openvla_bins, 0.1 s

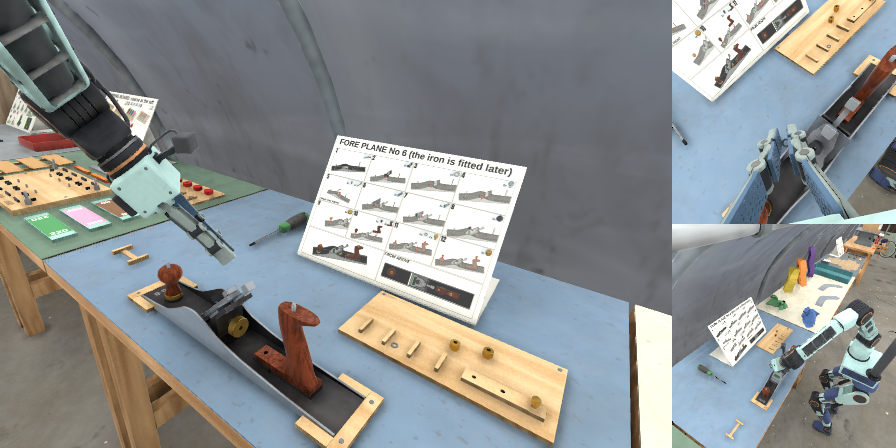R -188 42 592, 51 68 52, 35 39 -85, 11. Base. Camera 423, 4 -91 -41

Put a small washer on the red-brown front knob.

110 129 133 128 126 126 16 128 128 128
